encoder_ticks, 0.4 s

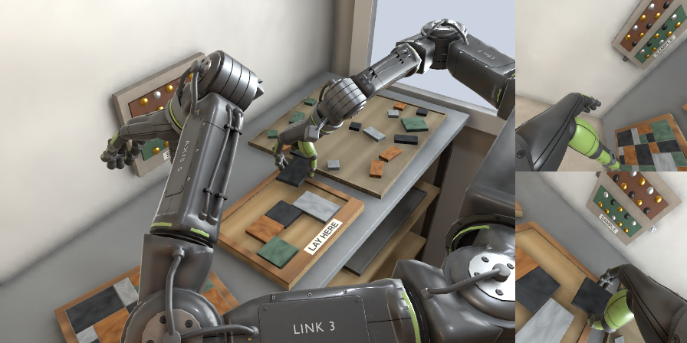R joints 91 39 -96 116 54 -77 79, 484 -99 66, -2 0 -100, 100 7 -2, 54, tips 15 11 125, 23 80 126, 6 80 125, -10 42 57, -21 40 52. L joints 95 49 -64 112 55 -104 44, 513 259 275, 14 30 -94, -99 0 -15, 96, tips 15 12 123, 21 -106 124, 4 -106 125, -13 -107 122, -28 -104 102. Torso joints 367. Base. Camera 45 570 701, 50 -60 -63, -80 -60 -5
3088,2488,960,3370,2659,1176,2951,54,15,11,125,23,80,126,6,80,125,-10,42,57,-21,40,52,3131,2605,1324,3318,2674,861,2547,96,15,12,123,21,-106,124,4,-106,125,-13,-107,122,-28,-104,102,367,0,0,2048

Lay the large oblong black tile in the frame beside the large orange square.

3079,2261,970,3213,2666,1108,3042,39,16,25,123,23,74,125,6,73,124,-10,42,57,-21,40,52,3126,2608,1323,3323,2672,864,2550,96,15,12,123,21,-106,124,4,-106,125,-13,-107,122,-28,-104,102,370,0,0,2048
